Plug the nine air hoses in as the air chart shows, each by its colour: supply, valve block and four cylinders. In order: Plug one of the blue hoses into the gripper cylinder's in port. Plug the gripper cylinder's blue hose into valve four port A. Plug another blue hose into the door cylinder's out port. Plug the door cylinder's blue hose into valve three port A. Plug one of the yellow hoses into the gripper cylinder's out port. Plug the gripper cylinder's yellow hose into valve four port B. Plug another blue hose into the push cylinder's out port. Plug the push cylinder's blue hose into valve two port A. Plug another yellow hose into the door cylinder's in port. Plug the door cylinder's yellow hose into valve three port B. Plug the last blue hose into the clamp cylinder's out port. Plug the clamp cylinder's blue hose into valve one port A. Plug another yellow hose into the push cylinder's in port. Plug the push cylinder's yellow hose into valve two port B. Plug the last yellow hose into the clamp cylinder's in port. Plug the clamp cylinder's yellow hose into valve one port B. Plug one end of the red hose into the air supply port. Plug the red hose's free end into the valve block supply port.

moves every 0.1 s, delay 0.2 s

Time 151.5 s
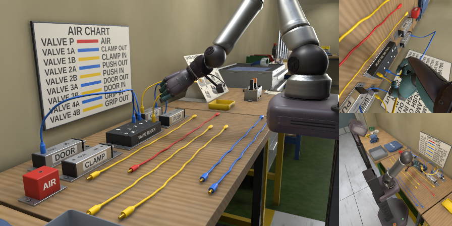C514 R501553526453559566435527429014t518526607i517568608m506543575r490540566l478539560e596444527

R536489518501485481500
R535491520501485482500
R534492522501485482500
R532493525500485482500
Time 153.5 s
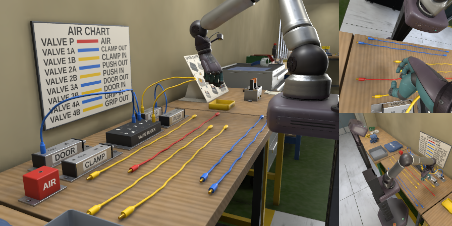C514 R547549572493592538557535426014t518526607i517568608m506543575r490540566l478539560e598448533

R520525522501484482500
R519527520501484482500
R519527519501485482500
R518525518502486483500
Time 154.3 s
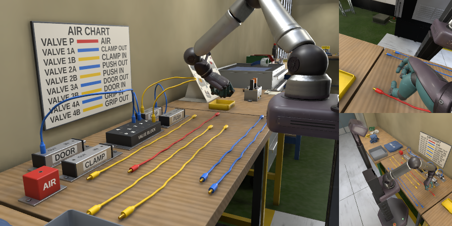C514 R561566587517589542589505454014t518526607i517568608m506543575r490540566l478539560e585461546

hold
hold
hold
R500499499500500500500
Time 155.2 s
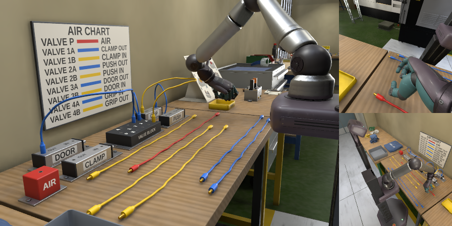C514 R567569588520588544591500459014t518526607i517568608m506543575r490540566l478539560e586464547

R501500500 B446480500
B448481501
B454484501
B465487501
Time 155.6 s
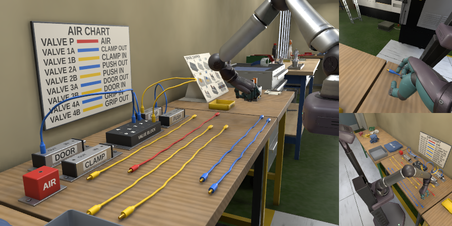C514 R592569585520588544591500459014t518526607i517568608m506543575r490540566l478539560e608464544

B479492500
hold
hold
R497507499 B500500500
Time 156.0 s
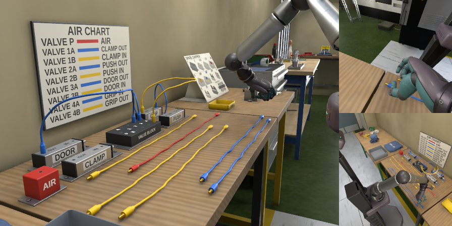C514 R606569584519588544591500459014t518526607i517568608m506543575r490540566l478539560e624465542

R499515499
R501522499
R500524499
R498522499501500500500
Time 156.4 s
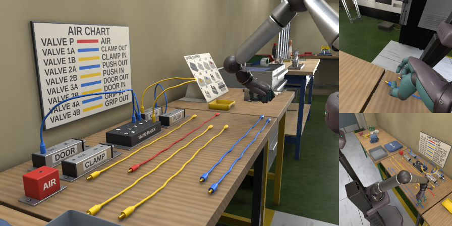C514 R605573584520588544591500459014t518526607i517568608m506543575r490540566l478539560e623467543

R499517499
R500509499
R500503499500500500500
hold
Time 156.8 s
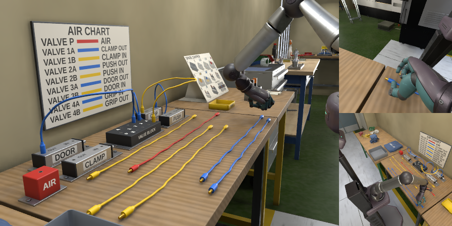C514 R604579584520587544591500459014t518526607i517568608m506543575r490540566l478539560e621471545

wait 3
R502505501500502500500
R504512502500504500500
R505519503500506500500
R505523503500507500500
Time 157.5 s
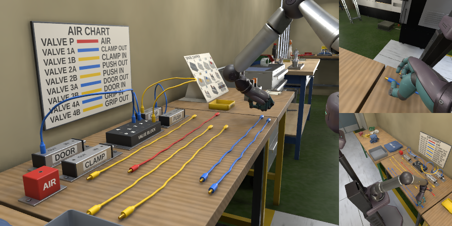C514 R604580584520587544591500458014t518526607i517568608m506543575r490540566l478539560e620472546

R504522503
R502519502
R501514500
R501510499
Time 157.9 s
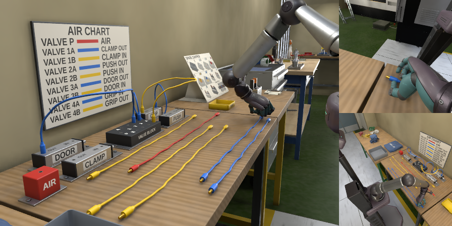C514 R606588585524587542588500452014t518526607i517568608m506543575r490540566l478539560e619478549

hold
hold
hold
hold
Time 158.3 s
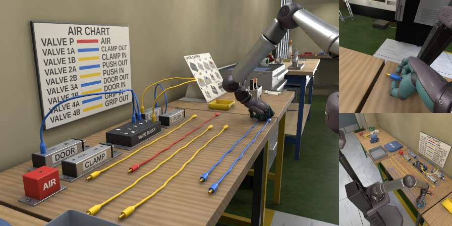C514 R606592585524587542587500451014t518526607i517568608m506543574r490540566l478539560e618481550

R501501499m501500500
R501502500500500501500
hold
hold
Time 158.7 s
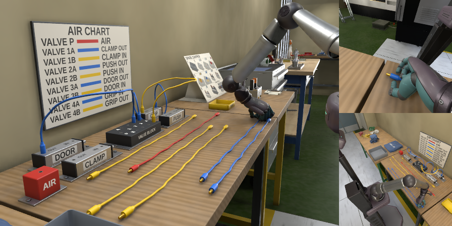C514 R606592585524587542587500452014t518526607i517568608m506543574r490540566l478539560e618481550

Rt499500500
hold
Rm499500501
hold
R500501499
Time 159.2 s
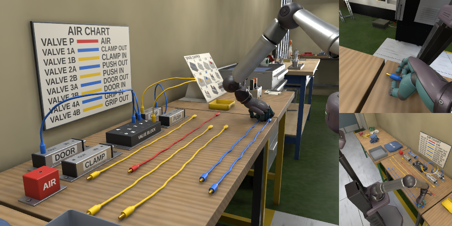C514 R606592585523588542587500452014t518526606i517568608m507543574r490540566l478539560e618481550

Rm500501501
Rt500505500i501495500
Ri500495500
Ri500495500
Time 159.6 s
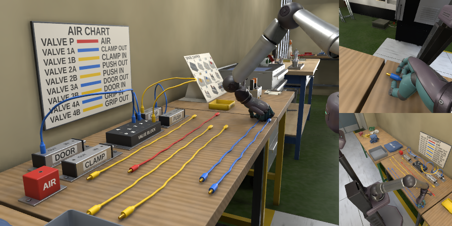C514 R606592585523588542587500451014t518527606i517568608m506544574r490540566l478539560e618481550

Ri500495500
hold
Rt500502500i501495500
Rt500497500i501495500
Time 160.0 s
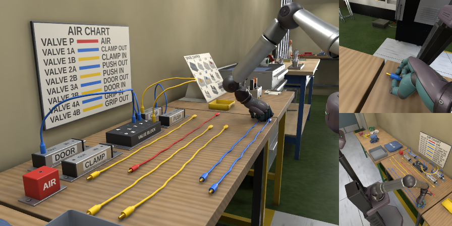C514 R606592585523588542587500452007t518531606i518562608m506544574r490540566l478539560e618481550

Ri500498500
R501501500t500506497i501496497m500499499r500500499l501500499
Rt501514495i502490494m500500497r500500497l501500497
Rt501519492i503486491
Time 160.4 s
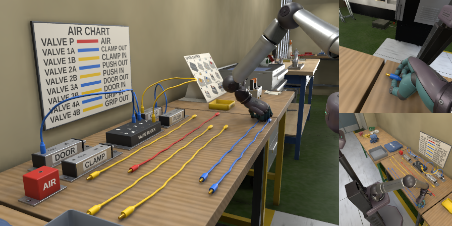C514 R606592585523588542587500451007t518529606i519558608m506544574r490540566l478539560e618481550

Rt501516492m500500497r500500497l501500497
Rt501516492i502485492m500500497r500500497
Rm500500497r500500497l500500498
R501498499m500500497r500500497l500500498
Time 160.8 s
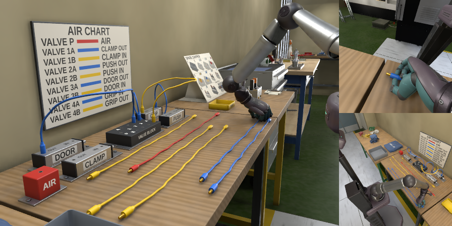C514 R606592585523588542587500452002t518534605i519557607m506544571r490540563l479539557e618481550

R500489499i502485491m500500497r500500497l500500498
R498476499500501501500t501514493i501486491m500500497l500501498e508486495
R491464497500503504500t501509495i501490494m500500497r500501497l500501498e511479492
R483460494500506507500t501506497i500493496m500500497l500501498e513476490
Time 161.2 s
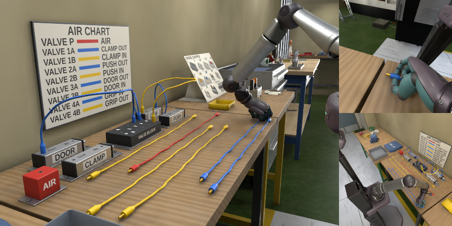C514 R606592585523588542587500451002t518534606i520557608m506544567r490540560l479539554e618480550

R475463491499509511500
R471468490499512515500m500501498r499501499l500501499
R468473490498514517500t501507497i502491495
R467475490499514518500t501509496i502489494r500502499
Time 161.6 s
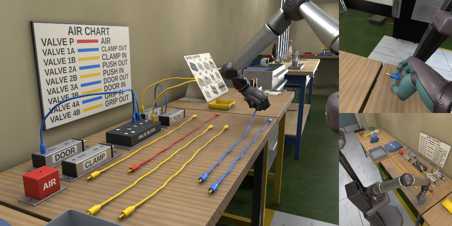C514 R600579583519589541584507446002t518534606i518558608m506544564r490541557l478541552e622472547

R467477490498514519500t501510495i502488493
R468477489499514519500t501506497i502492496
R468477489498514519500t501508496i502490494
R467477489498514518500t501510495i502489493r499501500
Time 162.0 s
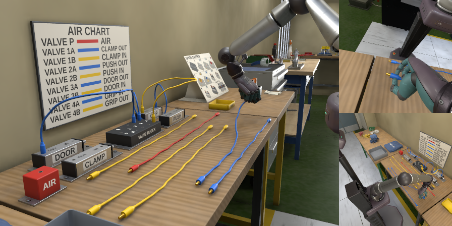C514 R586569579504593537569524431003t518534606i518558608m506545562r490543556l478541551e628466544

R467477489498514518500t502511494i503487492
R467477489499514518500t501510496i502489494
R468477489499514519500t501508496i502490494
R467478489499514519500t501509496i502489494
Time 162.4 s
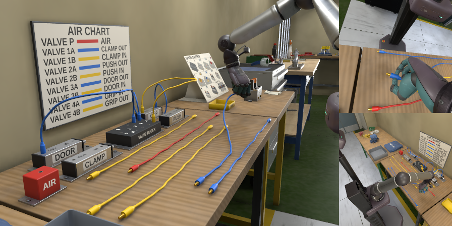C514 R575562576492593536552534422003t518534606i518558608m506545562r490543556l478541551e631463543

R466481488498514519500t501508496i502491495
R464483487498514519500t501510496i502489494
R464488487498514519500t502511495i503487493
R463493487499514519500t502513493i503486491
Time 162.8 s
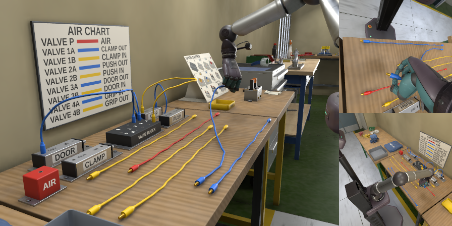C514 R561554572476589538525543413003t518534606i518558608m506545562r490543556l478541551e635459540

R462499487499514519500t502515492i503485490
R461503487499514519500i503484490
R461506486498514519500i503484490
R461507486498513519500
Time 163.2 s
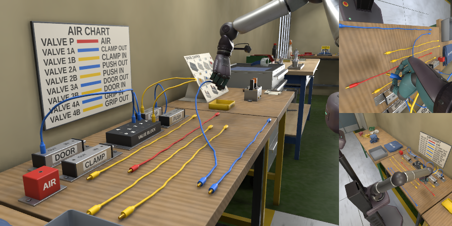C514 R549552568465584541503545411002t518534606i519557607m506545562r490543556l478541551e637459540

R462508486499513519500
R462508486499514519500
R461508485499514519500t502516491
R461508485499514519500
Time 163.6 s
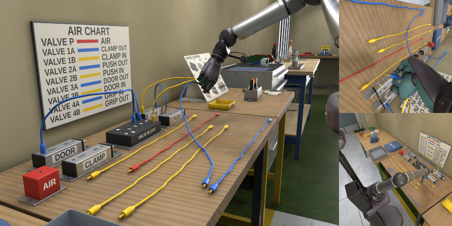C514 R534554564454576546478541411002t517534606i519557607m506545562r490543556l478541551e635461542

R461509486499514519500
R460509488499514519500
R461512491499514519500
R461515496499514519500
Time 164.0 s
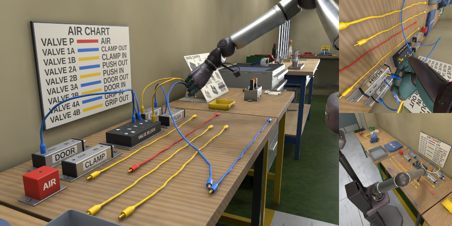C514 R520556560447565554454532417002t517534606i519557607m506545562r490543556l478541551e631464544

R464520502499514518500
R466523507499513518500
R471523511499512517500
R476522513500511516500
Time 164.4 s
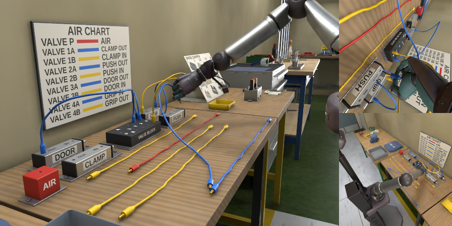C514 R506561559444554563435518427002t517534606i519557607m506545562r490543556l478541551e623473547

R483517511500509513500
R488513508500506509500
R494507504500504505500
Rt502512494i502487493
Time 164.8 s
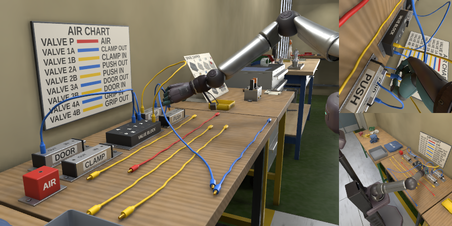C514 R496568564445544571422503437002t517534606i519557607m506545562r490543556l478541551e617492555

Rt502508497i502491496r500500499l500501499
Rt502507497i500492496
Rt502508496
Ri500491496
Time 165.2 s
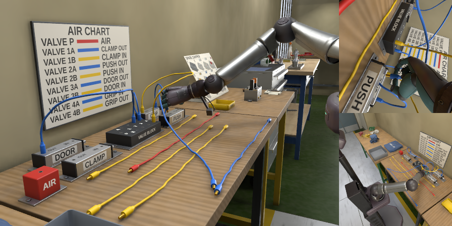C514 R495570565445542572420500439002t516534606i522557608m506545562r490543556l478542551e616494555

hold
R501499499
hold
hold
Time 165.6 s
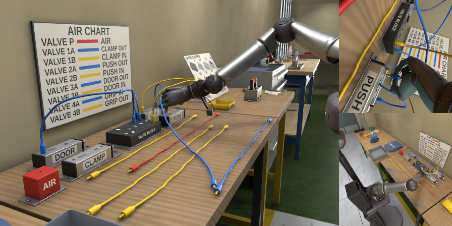C514 R495570565445542572421500439003t517534606i520558609m506545562r490543555l478542550e616494555

hold
hold
hold
hold
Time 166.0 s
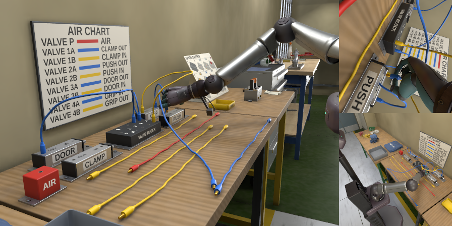C514 R495570565445542572421500439003t517534606i520558609m506545562r490543555l478542550e616494555

hold
hold
hold
hold
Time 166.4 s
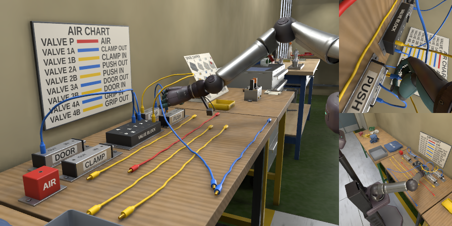C514 R495570565445542572421500439003t517534606i520558609m506545562r490543555l478542550e616494555

R500501499498500502500
R499503499495500505500
R499505499493500508500
R500505499494500506500e513532514
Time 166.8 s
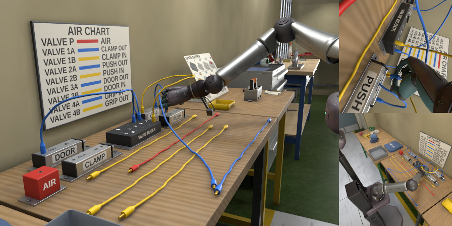C514 R494570565445542572421500439003t517534606i520558609m506545562r490543555l478542550e616494555

R500504500t502509496i500490495r500500501l501499501e509522509
R500503500t502508496e503512504
R501503499500499501500e500505501
R501502499e501504501
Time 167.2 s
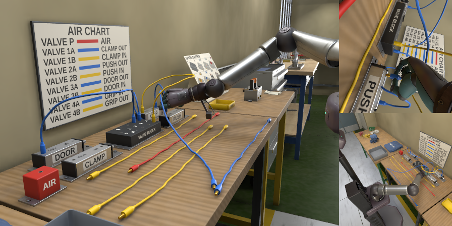C514 R494572564442543569421490440003t517534606i520558609m506545562r490543555l478542550e620504560

R501502499e498504500
R501502499e498504500
R501503499e498504500
R501504500e500506501
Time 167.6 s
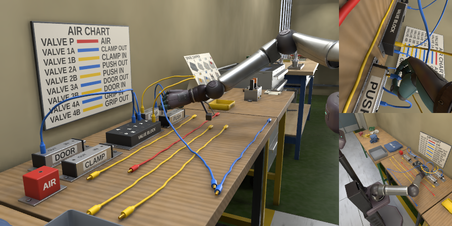C514 R494573564441543569421489439003t517534606i518558609m506545562r490543556l478541551e620505560

R501506501t502510496i502489494
R501499500t502512494i502487492
hold
Rt503512494
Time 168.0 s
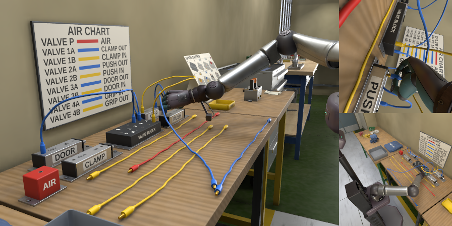C514 R494573565441543569421489439003t516534606i519558609m506545562r490543556l478541551e620506560

Ri493490494
Rr500500499
Ri496489493
Rt504510495i501489493
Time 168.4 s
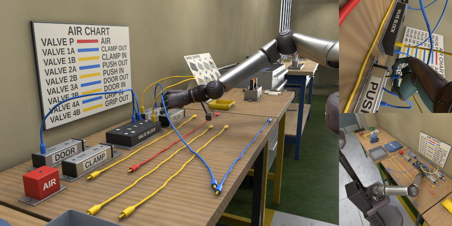C514 R494573564441543568421489439001t514534606i525556608m506545562r490543557l478541551e620505560

Rt503508496i500490494
hold
hold
hold
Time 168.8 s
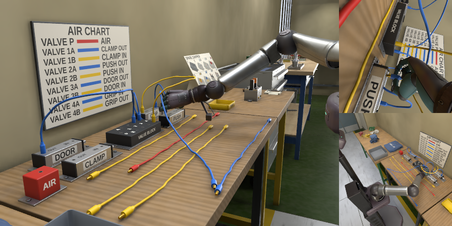C514 R494573565441543568421489439002t515534606i520558609m506545562r490543556l478541551e620505560

hold
hold
hold
hold
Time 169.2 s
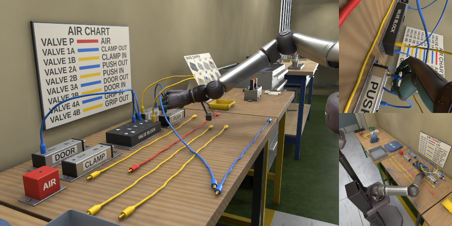C514 R494573565441543568421489439003t515534606i518558609m506545562r490543556l478541551e620505560

R502497500
R502495500
R502494500
R502494500
hold
R501497500
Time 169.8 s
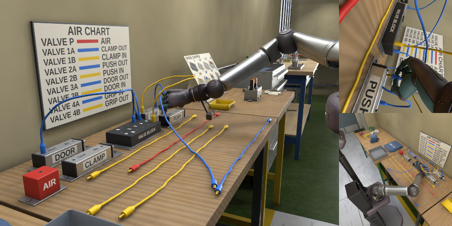C514 R494572565441543568421489439003t515534606i518558609m506545562r490543556l478541551e621504560

hold
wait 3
R501500499
R502502498
R502504498
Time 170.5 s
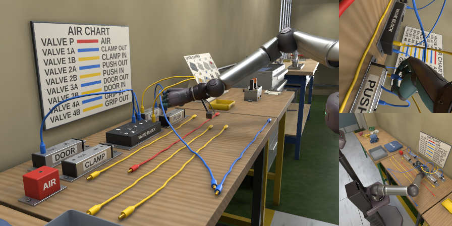C514 R494571565441543568421489439003t515534606i518558609m506545562r490543556l478541551e621504560

R501504499
R501503500
R501503499
R501502499
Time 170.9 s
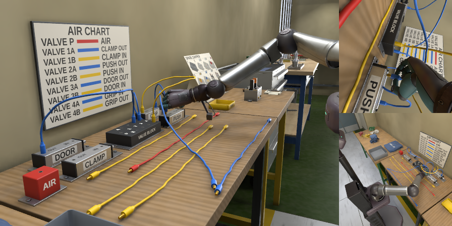C514 R494573564441543568421489439003t515534606i518558609m506545562r490543556l478541551e621504560

R501502499
R500502500
R500503500
R500504500
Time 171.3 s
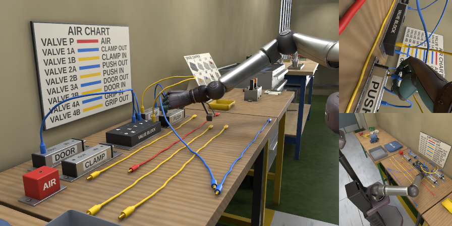C514 R494574564441543568421489439003t515534606i518558609m506545562r490543556l478541551e621505560

R500506500t503510496i502488494
R500499500t504513494i503486492
hold
hold
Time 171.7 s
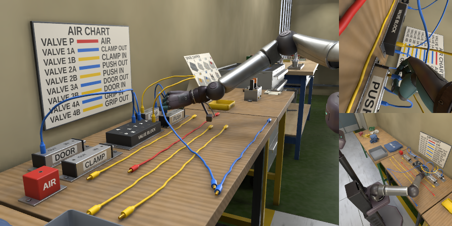C514 R494574565441543569421489439002t514534606i518558609m506545562r490543556l478541551e620506560

hold
hold
hold
Rt504508497i502490495l500501500
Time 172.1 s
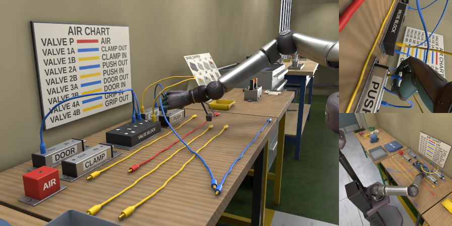C514 R494574565441543568421489439002t515534606i518558609m506545562r490543556l478541551e620505560

R501498499
R501496499
R501494500
R501493500
R501493500
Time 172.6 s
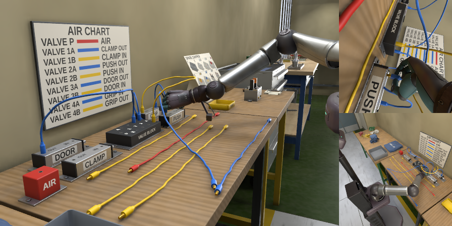C514 R494573565441543568421489439003t516534606i518558609m506545562r490543556l478542551e620505560

hold
hold
R501499499
hold
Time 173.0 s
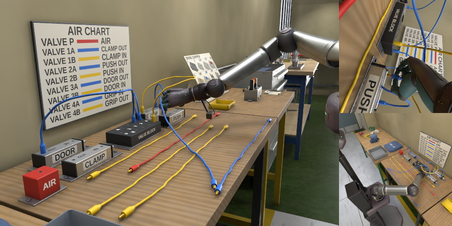C514 R494571565441543568421489439003t516534606i518558609m506545562r490543556l478542551e621503560

hold
hold
hold
hold
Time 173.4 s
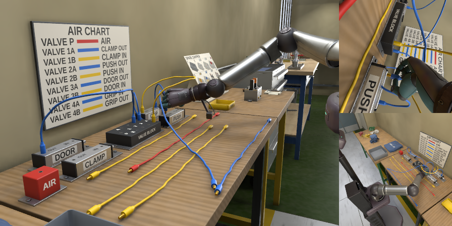C514 R494571565441543568421489439003t516534606i518558609m506545562r490543556l478542551e621503560

hold
hold
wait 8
R500500500500500499500
R499501500499500498500
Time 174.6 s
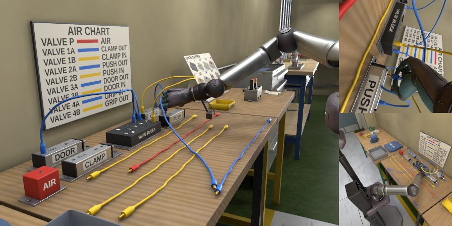C514 R494571565441543568421489439003t516534606i518558609m506545562r490543556l478542551e621503560

R499502500
R499503500
R500503500
R501503499
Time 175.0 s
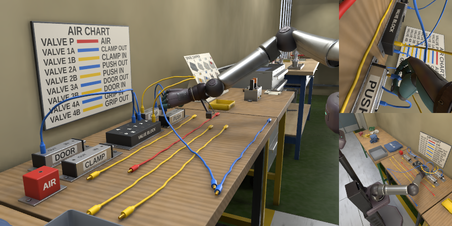C514 R494572565442544568421490439003t516534606i518558609m506545562r490543556l478542551e620502559

R501502499
R501502499
R501502500
R501503499
